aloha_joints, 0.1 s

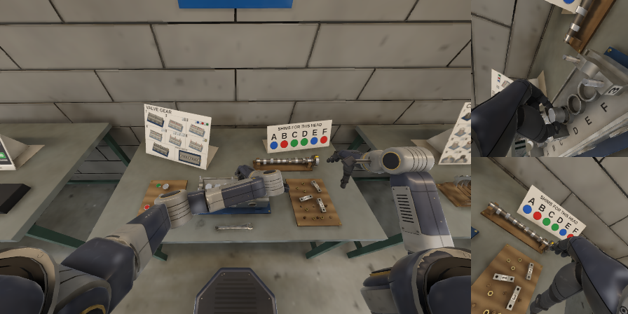R joints 82 49 -64 104 49 -82 2, 467 -391 247, 0 0 -100, 100 0 0, 96, tips 15 -12 123, 21 106 124, 4 106 125, -13 107 122, -28 104 102. L joints -13 48 -68 70 -1 -104 57, 485 -23 136, -1 50 -87, -100 -1 0, 14, tips 15 -26 124, 15 -65 126, 7 -45 63, -10 -42 56, -22 -42 51. Torso joints 684. Base. Head 0 49. Camera 112 -2 742, 66 0 -75, 0 -100 0
[-0.227, 0.844, -1.183, 1.219, -0.024, -1.811, 1.001, 0.15, 0.015, -0.026, 0.124, 0.015, -0.065, 0.126, 0.007, -0.045, 0.063, -0.010, -0.042, 0.056, -0.022, -0.042, 0.051, 1.426, 0.848, -1.118, 1.822, 0.856, -1.423, 0.033, 1.00, 0.015, -0.012, 0.123, 0.021, 0.106, 0.124, 0.004, 0.106, 0.125, -0.013, 0.107, 0.122, -0.028, 0.104, 0.102, 0.684, 0.000, 0.000, 0.000, 0.001, 0.851]

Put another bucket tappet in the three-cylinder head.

[-0.233, 0.846, -1.184, 1.209, -0.024, -1.814, 0.998, 0.00, 0.016, -0.038, 0.122, 0.017, -0.053, 0.123, 0.007, -0.044, 0.063, -0.011, -0.042, 0.056, -0.022, -0.042, 0.050, 1.426, 0.848, -1.118, 1.822, 0.856, -1.423, 0.033, 1.00, 0.015, -0.012, 0.123, 0.021, 0.106, 0.124, 0.004, 0.106, 0.125, -0.013, 0.107, 0.122, -0.028, 0.104, 0.102, 0.684, 0.000, 0.000, 0.000, 0.001, 0.851]
